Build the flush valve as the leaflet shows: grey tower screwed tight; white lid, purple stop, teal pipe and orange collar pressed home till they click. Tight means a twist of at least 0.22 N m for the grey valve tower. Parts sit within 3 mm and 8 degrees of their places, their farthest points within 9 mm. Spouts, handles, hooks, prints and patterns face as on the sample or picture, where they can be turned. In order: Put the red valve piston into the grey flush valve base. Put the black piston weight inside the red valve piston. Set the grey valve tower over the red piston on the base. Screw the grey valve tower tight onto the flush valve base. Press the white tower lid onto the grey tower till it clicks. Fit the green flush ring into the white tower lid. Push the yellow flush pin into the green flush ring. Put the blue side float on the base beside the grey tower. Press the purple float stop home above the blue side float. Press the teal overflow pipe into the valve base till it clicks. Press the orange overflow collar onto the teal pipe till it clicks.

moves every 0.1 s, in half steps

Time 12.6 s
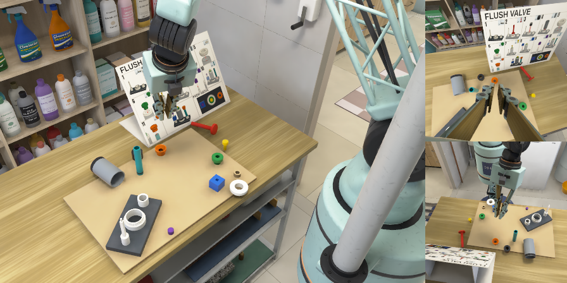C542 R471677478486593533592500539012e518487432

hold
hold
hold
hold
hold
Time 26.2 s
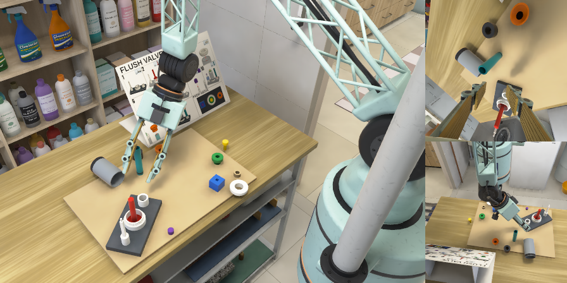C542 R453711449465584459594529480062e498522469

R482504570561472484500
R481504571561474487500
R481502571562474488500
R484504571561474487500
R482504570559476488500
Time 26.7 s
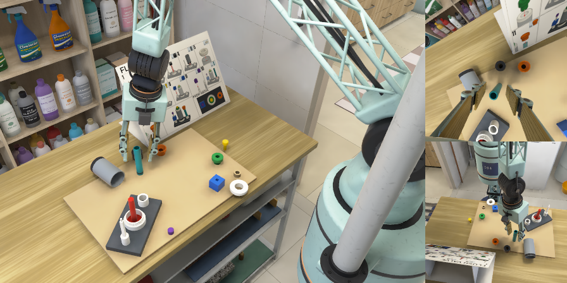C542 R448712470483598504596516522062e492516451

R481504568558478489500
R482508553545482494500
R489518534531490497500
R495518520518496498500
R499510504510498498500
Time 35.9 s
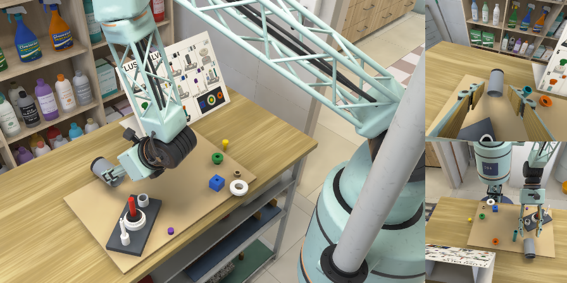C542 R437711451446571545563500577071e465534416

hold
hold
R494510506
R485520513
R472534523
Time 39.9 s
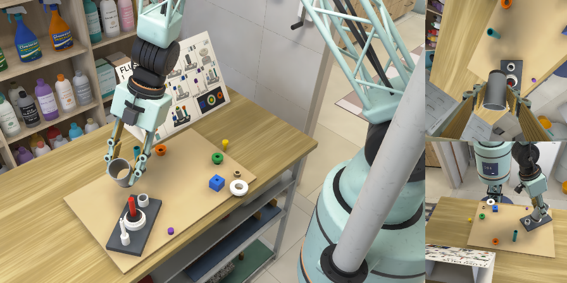C542 R448688426468591476588520458056e504497432

R528462452435554515500
R526466453435554515500
R524480462445546513500
R514512477465530510500
R506532489482514504500
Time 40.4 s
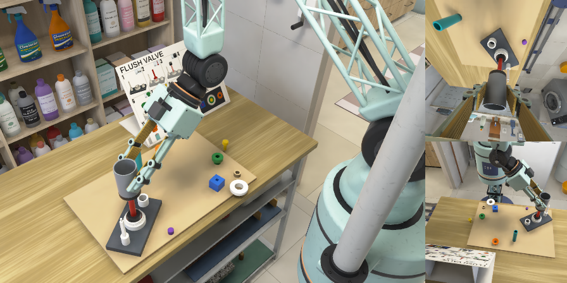C542 R454684417444572458562502421056e504504450

R501526496
hold
hold
hold
hold
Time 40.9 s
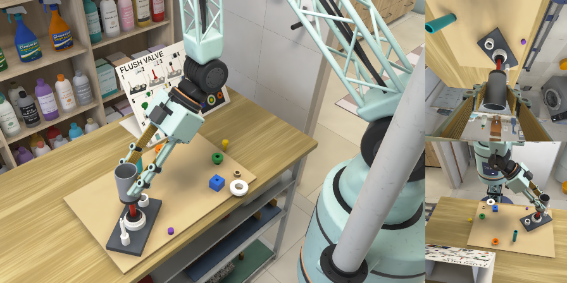C542 R454686417445571457562500421056e501508453

R500500500
R500502500
R500508500
R500514500
R497524500
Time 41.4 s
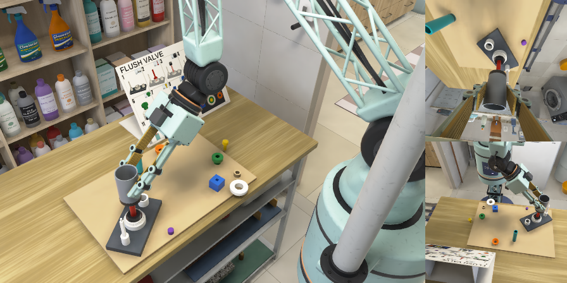C542 R454689417445571457562500421056e500510454

R500540500
R500560500
R500570500
R500564500
R501546501
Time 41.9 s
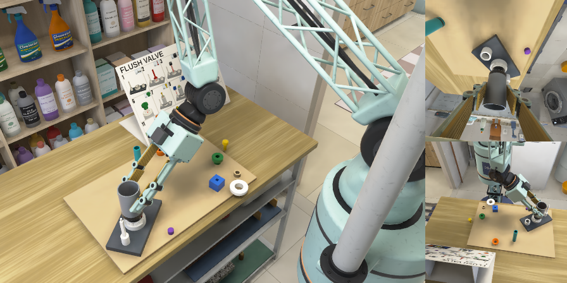C542 R454704417445571456562500421056e488526461

R501530501
R501522499
R501518499
R500512500
hold
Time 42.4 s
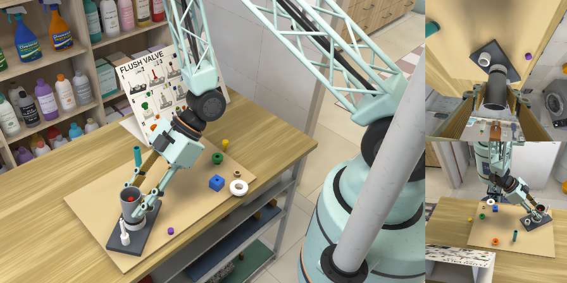C542 R454709417444571457562500421056e484533464

R497504500
R497504500500500500500
hold
hold
R497504500500500500527
hold
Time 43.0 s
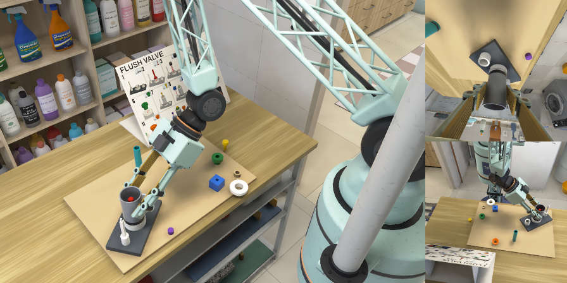C542 R454709417444571457562500421058e484533464

hold
hold
hold
hold
R501490501
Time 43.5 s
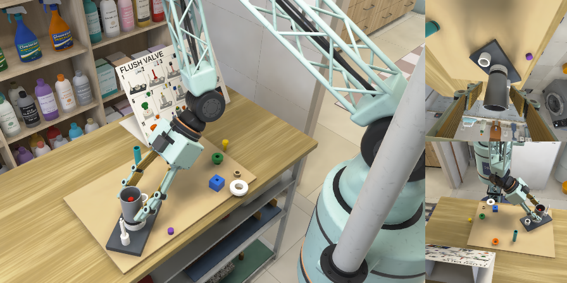C542 R454710417444571457562500421083e484533464

R506468503
R509446506504496501500
R510432507517488503500
R509430506528478502500
R504448504542466505500
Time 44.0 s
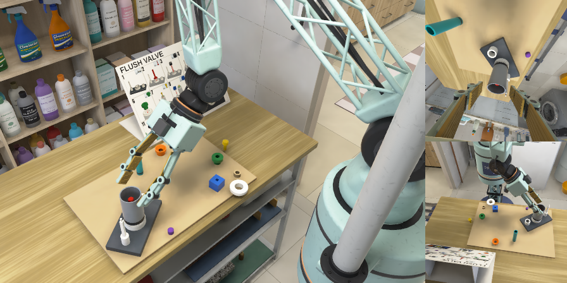C542 R456694418447576461570514430083e495515455

R500472503557454508500
R497488497559448505500
R499492496555448501500
R496496499552450498500
R496500499548452497500
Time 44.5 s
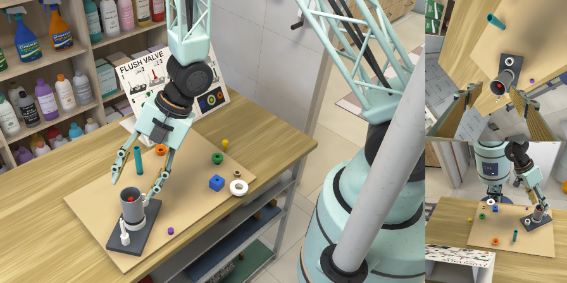C542 R456691418458589480591539484083e501499433

R496500496542454497500
R497502497540456494500
R497504497532460493500
R496502496527462490500
R494502500524464490500
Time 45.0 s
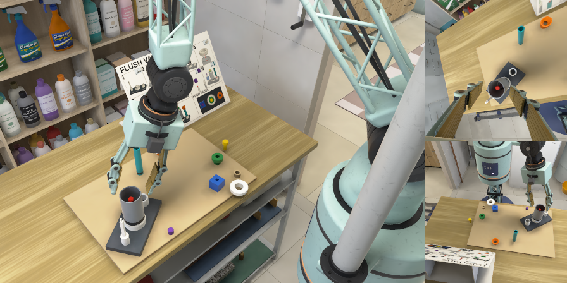C542 R455692418469595493589531533083e501495419

R497504497523466491500
R497504497521464490500
R494504497518462487500
R494504497517462486500
R496504499517462486500
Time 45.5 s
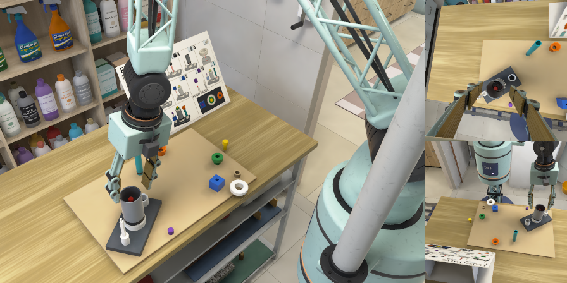C542 R454693417481598501573513567083e499496411

R496502501511472489500
R497498503506486494500
R497498500501492496500
R497500497499492496500
R497502497499492496500
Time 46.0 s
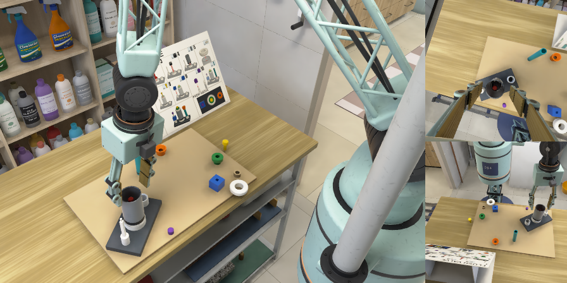C542 R454694416486599504564506577083e498496408

R499502501497490494500
R500502500499490496500
R499502499499490496500
R499502499501492496500
R500502500501492496500
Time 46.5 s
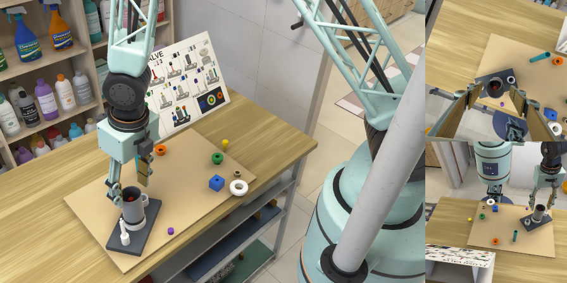C542 R453694416490600503557503582083e497497409

R500502500500490497500
R500502500500490497500
R499502499501492496500
R499502499501492496500
R500502500501492496500
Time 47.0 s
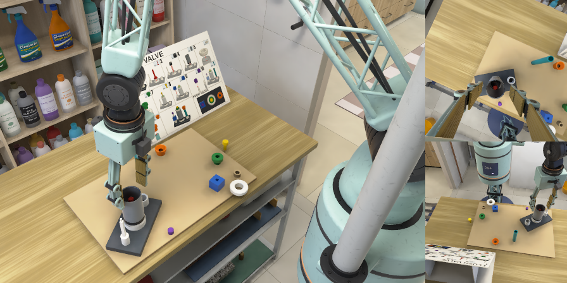C542 R453695416494600502550501587083e496498408

R500510500500488494500
R497526497497480492500
R497536497496476490500
R496530499497486494500
R501518499
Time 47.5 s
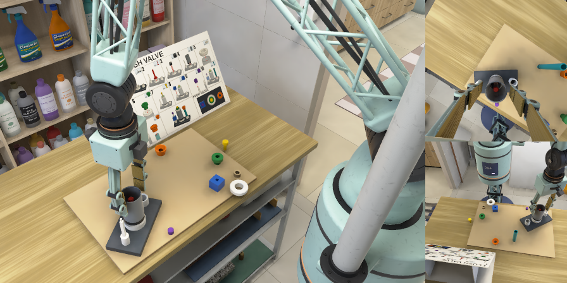C542 R453701415500600500537500593083e489504410

hold
R500502500
R500500500
hold
R500500500500500500472
hold
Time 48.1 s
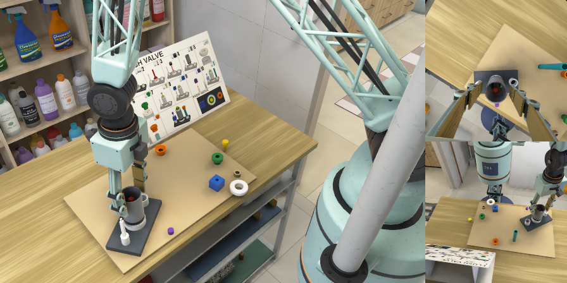C542 R453702415500600500537500593080e489505410

hold
hold
hold
hold
R500500500500508500500
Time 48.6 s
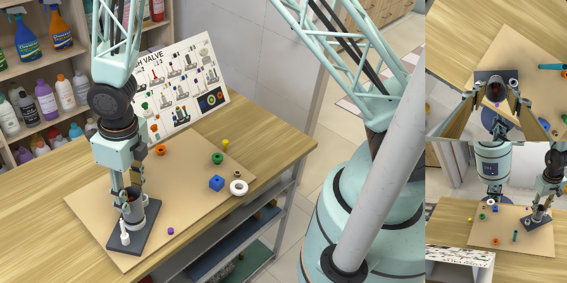C542 R453702415500600500538500592058e489505410

R500500500500530500500
R500500500500554500500
R500500500500570500500
R500500500500578500500
R500500500500582500500
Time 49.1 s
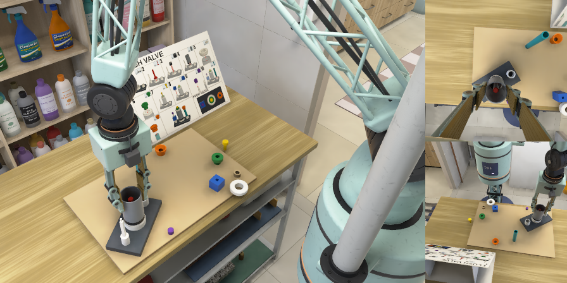C542 R453702416500600500583500556058e488505410

R500500500500582500500
R500500500500582500500
R500500500500580500500
R500500500500580500500
R500500500500582500500
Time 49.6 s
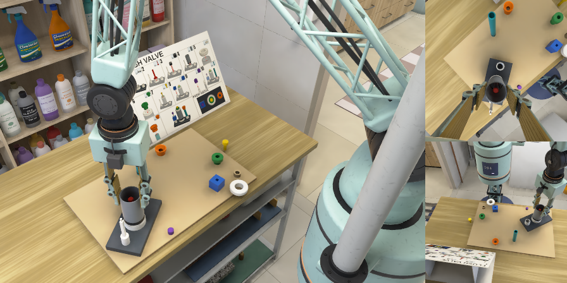C542 R453702416500600500598500481058e488505410

R500500500500582500500
R500500500500580500500
R500500500500580500500
R500500500500582500500
R500502500500582500500
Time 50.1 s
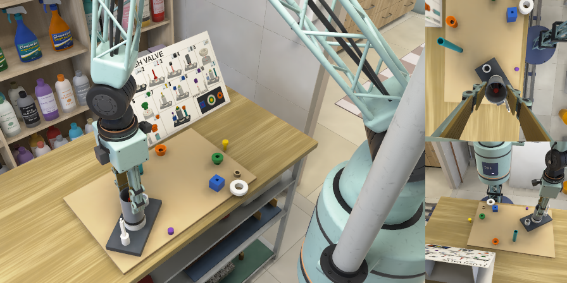C542 R453702415500600500562500422058e488505410

R500502500500580500500
R500502500500580500500
R500502500500582500500
R500502500500582500500
R499502501500582500500
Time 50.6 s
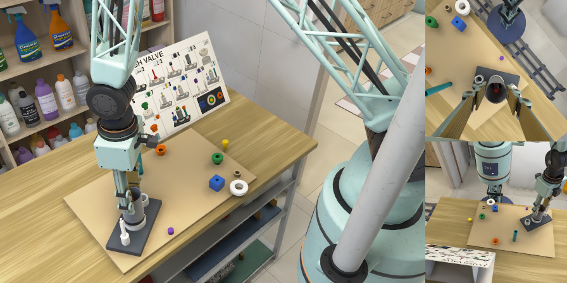C542 R453702415501600500481500402058e488505410

R499502501501580501500
R499502501501580501500
R499502501500582500500
R499502501500582500500
R499502501500580500500
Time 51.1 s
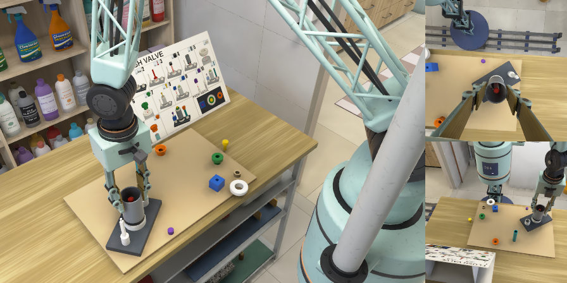C542 R453702415500600500422500438058e488505410

R499502501500580500500
R499502501501582501500
R500502500501582501500
R500502500500580500500
R499502501500580500500
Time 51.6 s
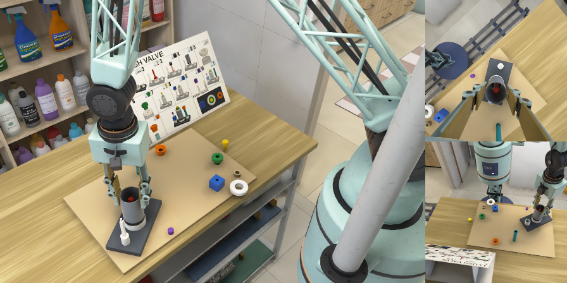C542 R453702415500600500402500518058e488505410

R499502501500582500500
R500502500500582500500
R500502500500580500500
R500502500500580500500
R500502500500582500500
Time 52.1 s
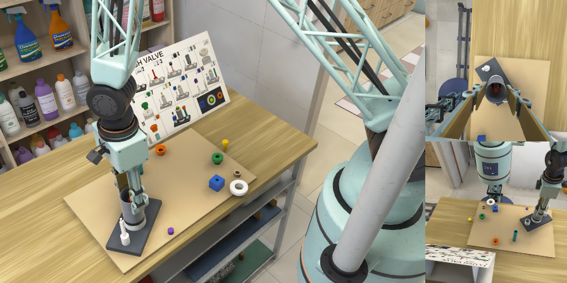C542 R453702415500600500443500582058e488505410

R500502500500582500500
R500502500500576500500
R500502500500566500500
R500502500500550500500
R500502500500526500500
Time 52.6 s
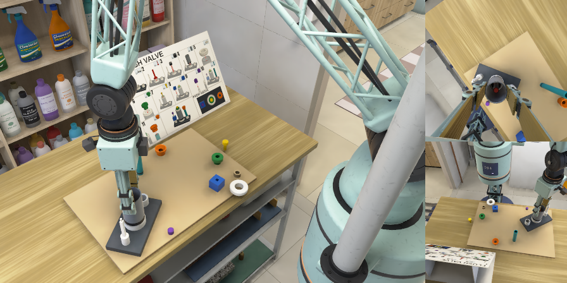C542 R453703415500600500500500600058e488505410

hold
hold
R500502500500498500511
hold
hold
hold
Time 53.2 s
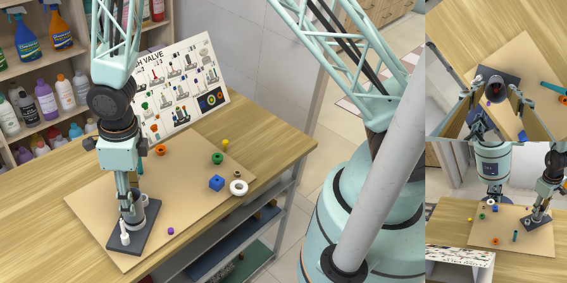C542 R453703415500600500501500600069e488506410

R500500500500498500500
R500500500500480500500
R500500500500456500500
R500500500500438500500
R500500500500426500500
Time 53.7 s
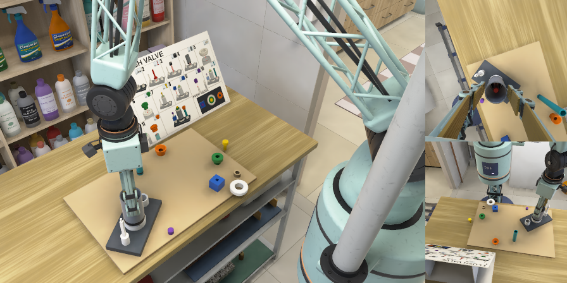C542 R453703415500600500472500596069e488506410

R500500500500422500500
R500500500500422500500
R500500500500422500500
R500500500500420500500
R500500500500420500500
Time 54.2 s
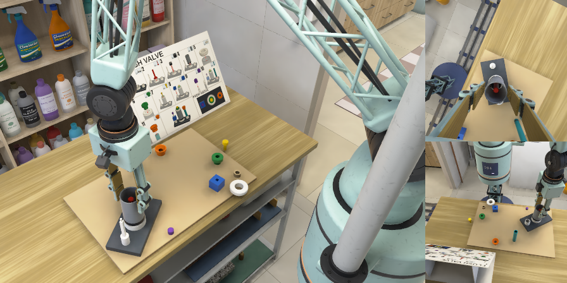C542 R453703415500600500410500544069e488506410

R500500500500422500500
R500500500500422500500
R500500500500422500500
R500500500500422500500
R500500500500420500500
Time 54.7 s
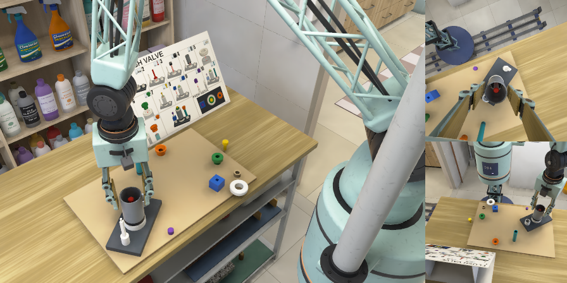C542 R453703415500600500405500470069e488506410

R500500500500422500500
R500500500500422500500
R500500500500422500500
R500500500500422500500
R500500500500422500500
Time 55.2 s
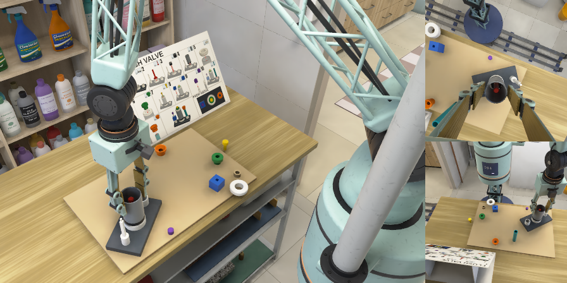C542 R453703415500600500451500413069e488506410

R500500500500420500500
R500500500500420500500
R500500500500422500500
R500500500500422500500
R500500500500422500500
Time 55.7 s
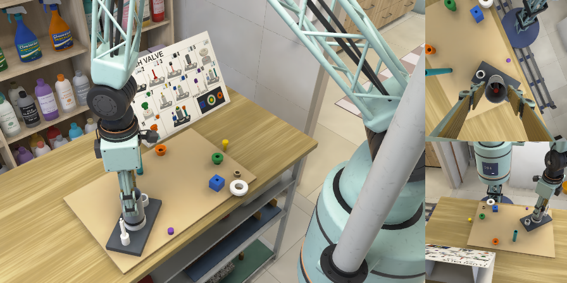C542 R453703415500600500525500403069e488506410

R500500500500422500500
R500500500500422500500
R500500500500422500500
R501500501500420500500
R501500501500420500500
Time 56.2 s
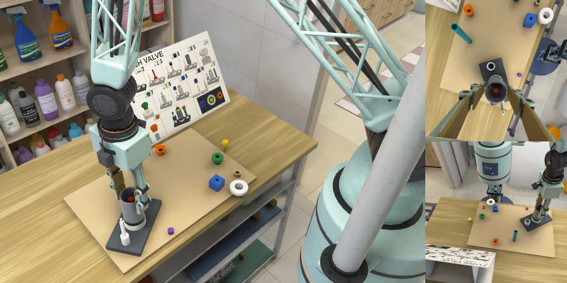C542 R453703415500600500581500441069e488506410

R500500500501422501500
R499500499501422501500
R500500500500422500500
R500500500500422500500
R500500500500422500500
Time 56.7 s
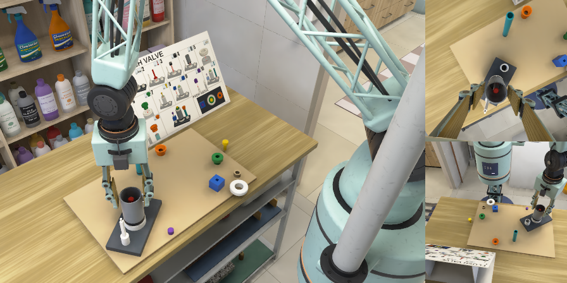C542 R453703415500600500598500520069e488505410

R500500500500422500500
R499500501500422500500
R500500500500420500500
R501500499500420500500
R500500500500426500500
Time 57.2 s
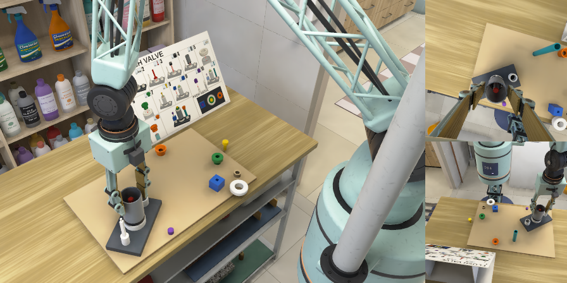C542 R453703415500600500563500578069e488506410

R500500500500436500500
R500500500500454500500
R500500500500478500500
hold
R500500500500500500500
hold
R500500500500500500487
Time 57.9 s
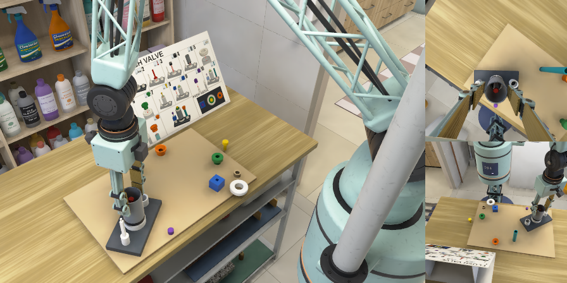C542 R453703415500600500532500595069e488506410

hold
hold
hold
R500500500500512500500
R500500500500534500500
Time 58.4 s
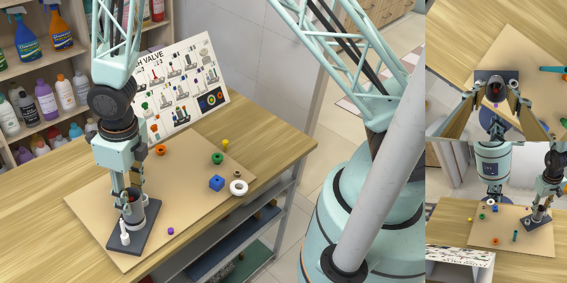C542 R453703415500600500535500594058e488505410

R500502500500556500497
R500502500500570500500
R500502500500576500500
R500502500500578500500
R500502500500580500500
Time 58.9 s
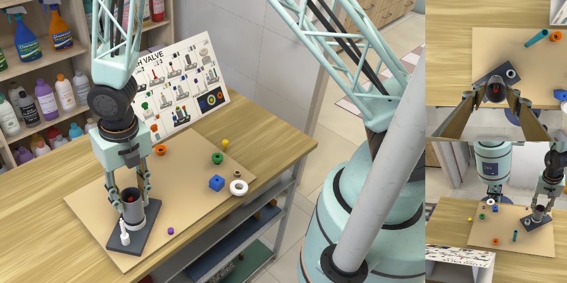C542 R453703416500600500585500553058e488506410

R500502500500580500500
R500502500500580500500
R500502500500578500500
R500502500500578500500
R500502500500578500500
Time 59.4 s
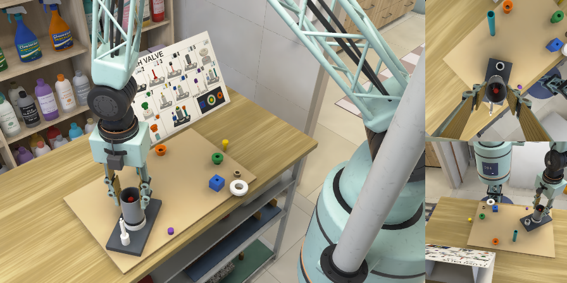C542 R453703416500600500598500480058e488506410

R500502500500578500500
R500502500500580500500
R500502500500580500500
R500502500500578500500
R500502500500578500500
